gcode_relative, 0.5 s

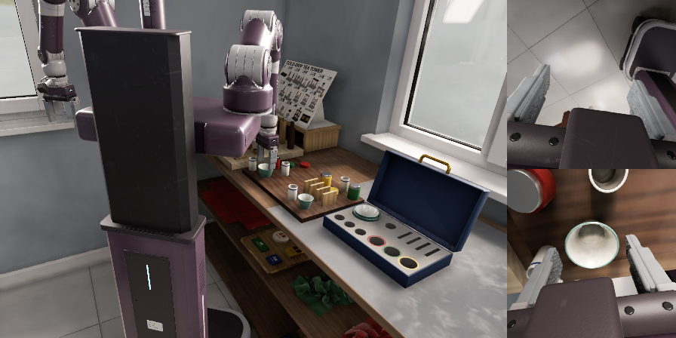R 438 -177 77, 0 0 -100, -75 -67 0, 78. L 204 518 257, 0 0 -100, 0 -100 0, 94. Base. Camera -825 -400 645, 89 19 -42, 22 -97 3

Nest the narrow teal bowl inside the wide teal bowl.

T1 G91 G1 X-0.1 Y-0.6 Z-8.5
